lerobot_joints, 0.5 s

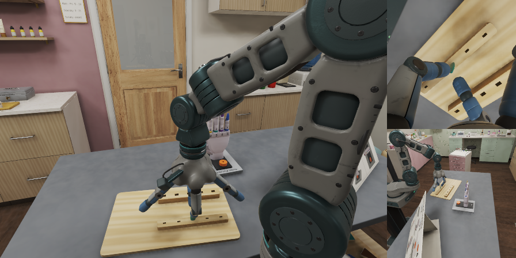R joints -23 -9 -8 139 0 49 40, 413 191 927, 0 0 -100, 99 -13 0, 13, tips 0 -16 157, 124 0 138, 0 16 157, -124 0 138. Torso joints 574. Base. Camera 35 297 1322, 88 -25 -41, -27 -96 0
{"j1.pos": -23.2, "j2.pos": -8.8, "j3.pos": -8.1, "j4.pos": 139.3, "j5.pos": 0.1, "j6.pos": 49.0, "j7.pos": 39.6, "grip.pos": 8, "thumb_x.pos": 0.0, "thumb_y.pos": -15.9, "thumb_z.pos": 157.0, "index_x.pos": 123.8, "index_y.pos": 0.0, "index_z.pos": 138.4, "middle_x.pos": 0.0, "middle_y.pos": 16.1, "middle_z.pos": 156.9, "ring_x.pos": -123.9, "ring_y.pos": 0.0, "ring_z.pos": 138.3, "t1.pos": 574.3, "forward.pos": 0.0, "left.pos": 0.0, "turn_left.pos": 0.0}

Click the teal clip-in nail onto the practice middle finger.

{"j1.pos": -23.4, "j2.pos": -8.6, "j3.pos": -5.9, "j4.pos": 140.7, "j5.pos": 0.1, "j6.pos": 45.3, "j7.pos": 40.0, "grip.pos": 7, "thumb_x.pos": 0.0, "thumb_y.pos": -13.9, "thumb_z.pos": 157.0, "index_x.pos": 123.8, "index_y.pos": 0.0, "index_z.pos": 138.5, "middle_x.pos": 0.0, "middle_y.pos": 14.1, "middle_z.pos": 156.9, "ring_x.pos": -124.1, "ring_y.pos": 0.0, "ring_z.pos": 138.6, "t1.pos": 574.3, "forward.pos": 0.0, "left.pos": 0.0, "turn_left.pos": 0.0}
